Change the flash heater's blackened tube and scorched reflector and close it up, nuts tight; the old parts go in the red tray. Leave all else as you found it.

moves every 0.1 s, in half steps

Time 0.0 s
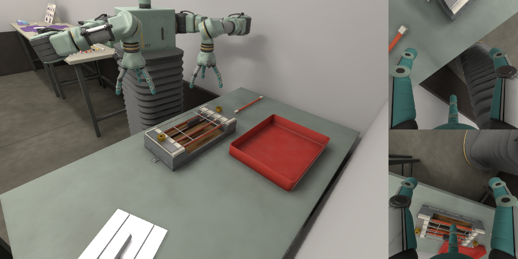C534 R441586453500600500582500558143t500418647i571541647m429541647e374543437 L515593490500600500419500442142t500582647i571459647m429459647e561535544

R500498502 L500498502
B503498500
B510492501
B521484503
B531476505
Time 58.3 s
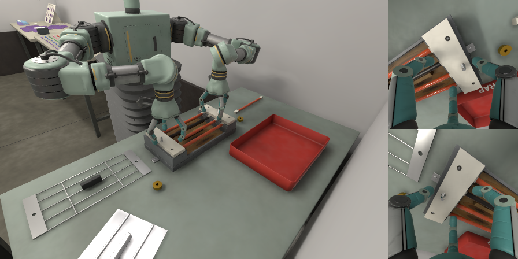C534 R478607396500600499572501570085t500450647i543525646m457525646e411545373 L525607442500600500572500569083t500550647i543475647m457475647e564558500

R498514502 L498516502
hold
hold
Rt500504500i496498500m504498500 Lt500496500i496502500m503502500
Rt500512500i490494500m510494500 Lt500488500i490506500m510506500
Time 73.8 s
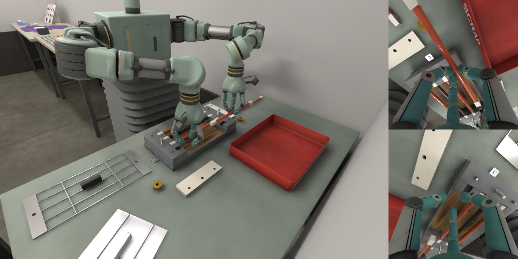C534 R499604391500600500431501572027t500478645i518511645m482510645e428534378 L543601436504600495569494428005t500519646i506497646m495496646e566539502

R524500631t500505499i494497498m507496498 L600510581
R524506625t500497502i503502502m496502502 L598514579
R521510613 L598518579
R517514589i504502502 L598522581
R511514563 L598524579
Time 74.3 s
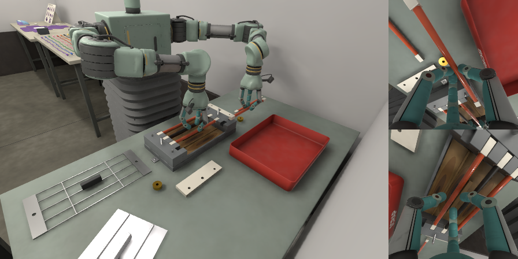C534 R503606414500600500431500572032t500476647i520512646m479512646e440536384 L565605453503600496569495428005t500519646i506497646m495496646e570540523

R503510536 L596528577
L592532573
R496500504 L583536568
R498498500500500500500 L575540562
R498498500 L562544551
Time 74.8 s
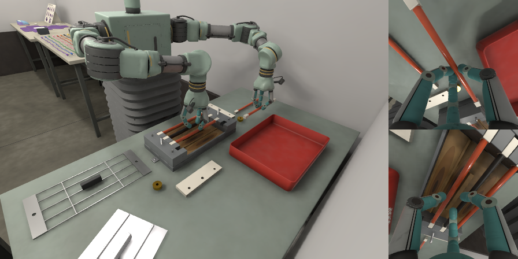C534 R504608417500600500431500572033t500475647i521512646m479512646e442537385 L583613467503600496569495428005t500519646i506497646m495496646e570543538

L551548542500498500500
L534546529
L521544518
L509536509
L502528506t500487494i486508490m515509489
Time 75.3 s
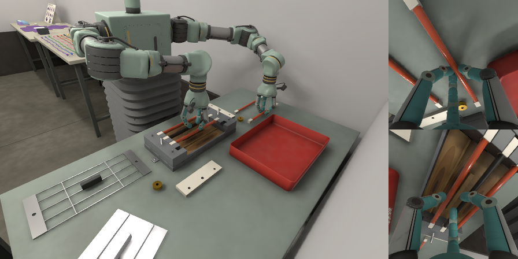C534 R504608417500600500431500572033t500475647i521512646m479512646e442537385 L590623473502600496570496429005t500519646i506497646m495496646e569548542

L498514502t500495498i495503497m505503497
Lt500501500i501500500m499500500
Lt500502500i502499500m498499500
Lt500503500i503499500m498499500
L498496500t500504499i503498499m497498499
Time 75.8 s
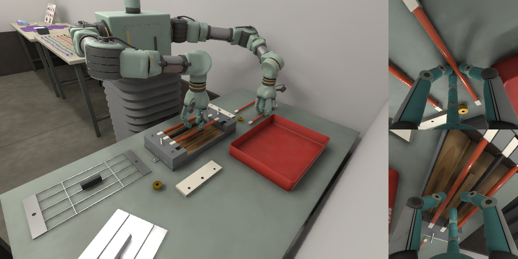C534 R504608417500600500431500572033t500475647i521512646m479512646e442537385 L590624473503600496570495429012t500522647i509495646m493495647e569549542

Lt500508500i512493500m486493500
Lt500505500
Lt500501500i509495501
Lt500497500
hold
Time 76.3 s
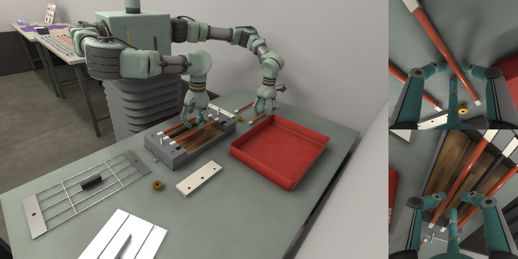C534 R504608417500600500431500572033t500475647i521512646m479512646e442537385 L590624473503600496570495429033t500526647i520488646m479488647e569549541

Lt500498500i501499500
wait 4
L496496498
hold
hold
R496512498
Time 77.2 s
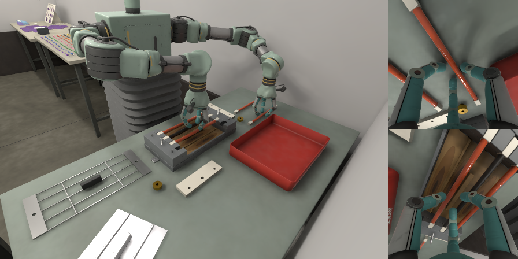C534 R504608417500600500431500572033t500475647i521512646m479512646e442537385 L590624473503600496570495429033t500525647i521488646m479488647e569549541

R494524496 L496496500
R494532496
R496528496
hold
R496508500
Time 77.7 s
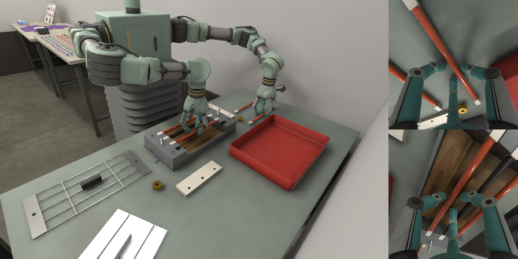C534 R504613416500600500431500572033t500475647i521512646m479512646e442541385 L589624472503600496570495429033t500525647i521488646m479488647e569549541

hold
Rt500505500i497498500m504498500
Ri496498500
Rt500506500i496498500m504498500
Rt500506500i496498500m504498500
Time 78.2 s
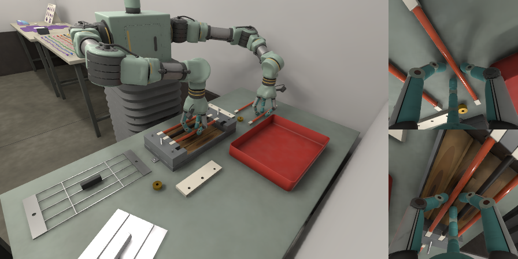C534 R503614416500600500431500572024t500481647i517510647m483510647e442541385 L589624473503600496570495429033t500525647i521488646m479488647e569549541

Rt500501500i496497500m504498500
Ri496497500m504498500
Ri496497500m504497500
Ri495498500m504497500
Ri495498500m505497500
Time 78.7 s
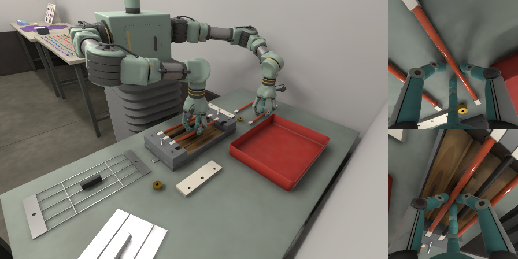C534 R503613417500600500431500572016t500480647i512507647m488507647e442541385 L589624473503600496570495429033t500525647i521488646m479488647e569549541

Ri495497500m505497500
Ri495497499m505497499
Ri500499499m506497499
Rt500503499i498498499m502498499
Rt500509496i491494494m509494494
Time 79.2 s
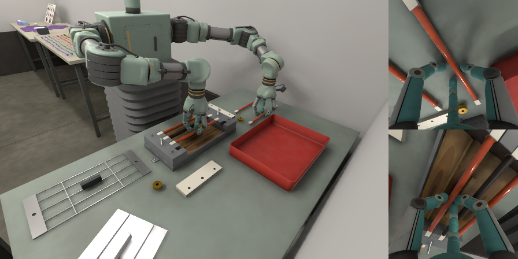C534 R503613417500600500431500572010t500480647i508505647m493505647e442541385 L589624473503600496570495429033t500525647i521488646m479488647e569549541

Rt500515493i483490490m515490489
Rt500518491i480488486m519488485
hold
hold
R496494502494500496500m518489487 L496480500
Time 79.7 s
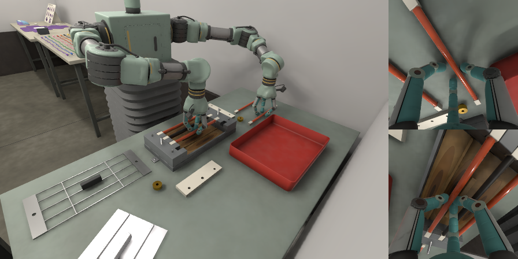C534 R503614417500600500431500572006t500482646i505504645m494504645e442541385 L589624473503600496570495429033t500525647i521488646m479488647e569549541

R496488502489500491500 L496462500
R496476502 L486438495
R496464500 L469426488
R498452500 L442422472
R496448500 L417426458
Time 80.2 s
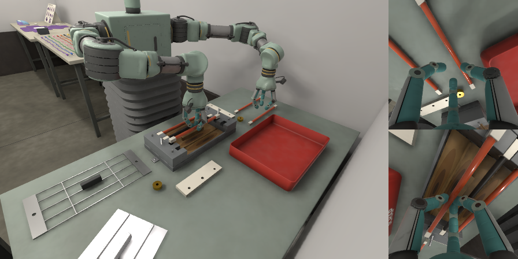C534 R503608417504600495431506572006t500482646i505504645m494504646e441538384 L584612470503600496570495429033t500525647i521488646m479488647e570544542

R492448499 L396438448502500502500
R481454493 L385450443
R461462485 L379460439
R436470477 L377468439502502502500
R411478467 L375474439
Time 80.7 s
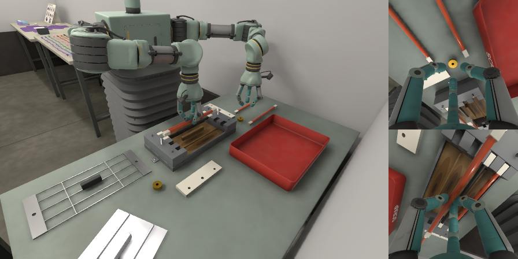C534 R497600414504600495431506572006t500482646i505504645m494504646e436532382 L561603458502600497570497429033t500525647i521488646m479488647e570541530

R392484458 L375478439
R382490453 L375482437
R376496451 L375486437502500502500
R376500451500498502500 L375490437
R376502451 L375494437
